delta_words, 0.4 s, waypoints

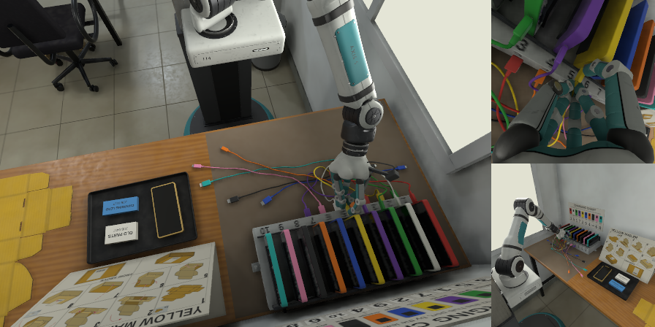R 259 690 172, -3 73 -68, -99 4 10, 0, tips 0 -7 147, 37 -12 146, 7 1 149, 0 8 150, -7 0 150. Base. Camera 1599, -2 92 39, 100 2 0

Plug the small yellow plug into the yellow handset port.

R left 1 away 2 open 4t500511493i488504495m485489490r508481490l517503490 B500500500
